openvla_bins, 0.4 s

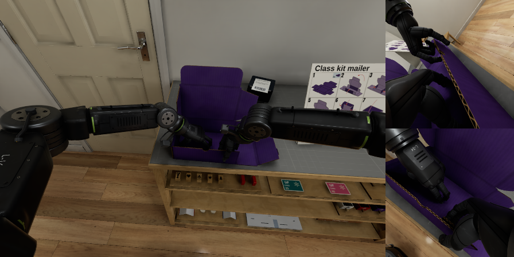R 106 92 581, -27 88 40, -4 -43 90, 24, tips 12 21 105, 20 58 106, 5 57 106, -8 33 55, -18 33 50. L 14 68 652, 4 55 84, -100 -3 7, 81, tips 13 11 101, 20 -87 105, 5 -89 105, -9 -34 56, -18 -32 50. Base. Head 6 46. Camera 528, 0 -69 -72

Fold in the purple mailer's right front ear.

133 111 116 147 122 131 116 128 126 128 128 130 128 128 130 128 128 128 128 128 128 128 128 128 128 128 128 128 227 128 127 129 128 128 128 129 127 127 128 128 128 128 128 128 128 128 128 128 128
